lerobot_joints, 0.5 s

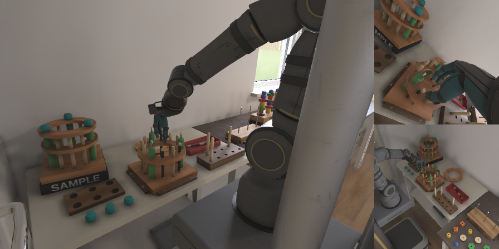R joints -11 -15 8 141 -36 26 58, 391 73 179, 0 0 -100, 99 -17 0, 30, tips 13 18 105, 20 61 105, 6 61 105. Torso joints 537. Base. Camera -122 392 442, 73 -60 -34, -62 -78 3
{"j1.pos": -10.7, "j2.pos": -15.1, "j3.pos": 7.9, "j4.pos": 140.5, "j5.pos": -36.4, "j6.pos": 25.8, "j7.pos": 57.8, "grip.pos": 37, "thumb_x.pos": 12.5, "thumb_y.pos": 18.0, "thumb_z.pos": 104.8, "index_x.pos": 19.8, "index_y.pos": 60.5, "index_z.pos": 105.1, "middle_x.pos": 5.6, "middle_y.pos": 60.7, "middle_z.pos": 104.9, "t1.pos": 537.1, "forward.pos": 0.0, "left.pos": 0.0, "turn_left.pos": 0.0}

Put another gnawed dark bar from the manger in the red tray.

{"j1.pos": -4.0, "j2.pos": -8.9, "j3.pos": 14.7, "j4.pos": 143.6, "j5.pos": -52.1, "j6.pos": 18.9, "j7.pos": 75.0, "grip.pos": 22, "thumb_x.pos": 12.6, "thumb_y.pos": 24.7, "thumb_z.pos": 104.7, "index_x.pos": 19.8, "index_y.pos": 53.9, "index_z.pos": 105.1, "middle_x.pos": 5.6, "middle_y.pos": 53.1, "middle_z.pos": 105.0, "t1.pos": 537.1, "forward.pos": -0.1, "left.pos": 0.0, "turn_left.pos": 0.0}
